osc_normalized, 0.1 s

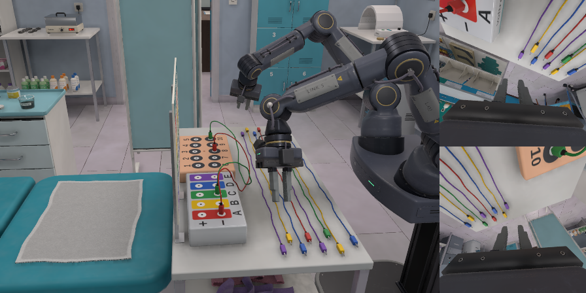R 549 -344 154, 1 -55 -83, 96 -22 16, 22. L 541 311 146, 0 56 -83, -95 -26 -17, 22. Base. Camera 765 1123 672, -8 -90 -43, -100 8 1

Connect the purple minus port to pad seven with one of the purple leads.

[-0.019, -0.053, -0.085, -0.128, 0.067, 0.070, 0.60, -0.013, 0.013, -0.081, 0.119, 0.068, -0.069, 0.60, 0.000, 0.000, 0.000]
